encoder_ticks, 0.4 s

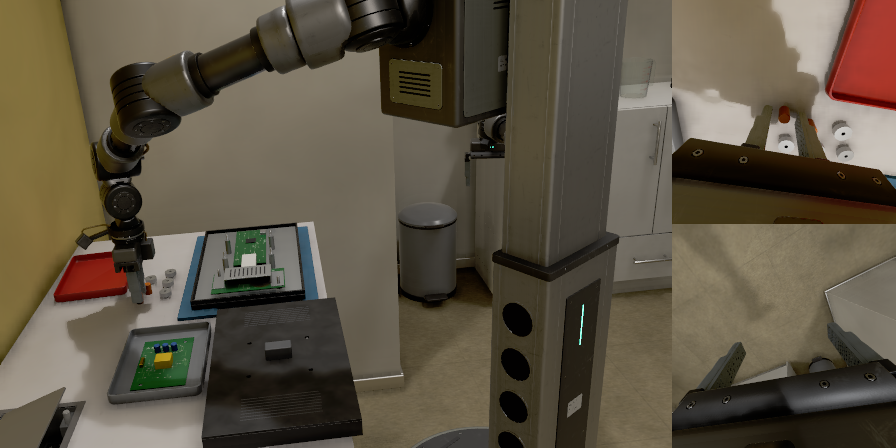R joints 11 10 27 86 20 -101 0, 425 -503 24, 0 0 -100, 74 68 0, 110. L joints 66 47 -105 56 -54 4 -21, 517 518 24, 0 0 -100, 83 -56 0, 32. Torso joints 831. Base. Camera -717 955 645, 73 -57 -37, -63 -77 -6
2170,2158,2351,3030,2274,900,2047,110,2800,2579,853,2682,1435,2088,1807,32,831,0,0,2048

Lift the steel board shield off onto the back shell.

2170,2158,2350,3030,2274,900,2048,110,2829,2606,863,2735,1402,2072,1821,32,831,0,0,2048
